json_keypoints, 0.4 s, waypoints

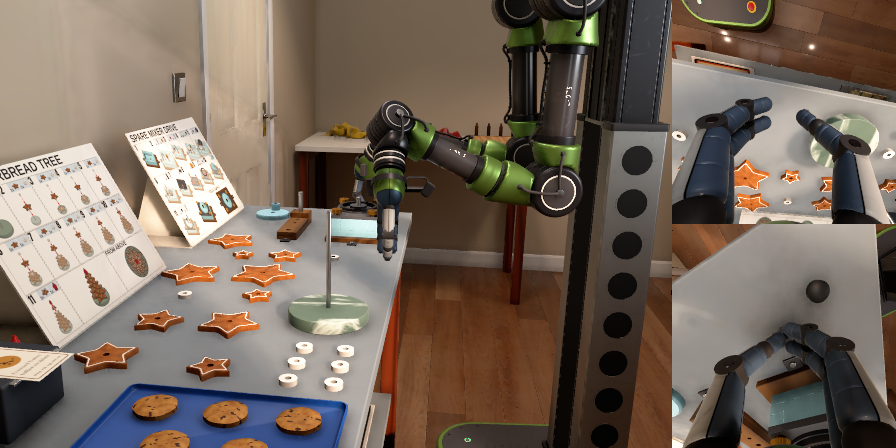R 437 -277 877, 0 0 -100, -89 45 0, 0, tips 0 -7 145, 12 8 147, -12 9 147. L 404 324 942, 0 0 -100, 1 100 0, 27, tips 0 22 146, 12 -21 146, -12 -21 146. Base. Camera 445 1555 1302, 4 -97 -25, -100 -5 1
{"right": {"points": [437.7, -276.4, 997.4, 446.3, -281.2, 877.4, 428.4, -272.2, 877.5], "thumb": [0.0, -7.1, 145.3], "index": [11.5, 8.3, 146.7], "middle": [-11.5, 8.5, 146.7]}, "left": {"points": [404.1, 324.1, 1062.2, 404.2, 347.8, 942.3, 403.6, 301.1, 942.1], "thumb": [0.0, 22.5, 145.7], "index": [11.5, -21.3, 146.5], "middle": [-11.5, -21.4, 146.2]}, "base": [0.0, 0.0, 0.000]}

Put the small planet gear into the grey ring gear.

{"right": {"points": [438.7, -273.5, 1043.2, 447.7, -278.2, 923.1, 429.1, -269.4, 923.2], "thumb": [0.0, -1.8, 143.2], "index": [11.5, 4.8, 145.4], "middle": [-11.5, 4.2, 144.7]}, "left": {"points": [404.2, 324.3, 1062.1, 404.2, 348.1, 942.2, 403.7, 301.0, 942.1], "thumb": [0.0, 22.5, 145.5], "index": [11.5, -21.5, 146.7], "middle": [-11.5, -21.1, 146.4]}, "base": [-0.1, -0.1, 0.000]}
